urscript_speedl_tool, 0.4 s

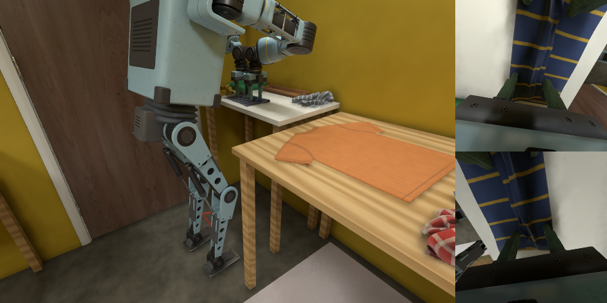R 128 301 1233, 0 100 0, 85 0 52, 49. L 63 301 1336, -1 100 -1, -85 -1 -52, 52. Base. Camera 1127, -3 44 90, 100 6 0

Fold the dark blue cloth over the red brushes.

speedl(in_tool([0.000, 0.001, 0.008, 0.00, 0.00, 0.00]), a=5) # right
rq_move(155) # right
speedl(in_tool([0.000, -0.001, 0.008, 0.00, 0.00, 0.00]), a=5) # left
rq_move(149) # left
set_base([0.000, 0.000, 0.000])
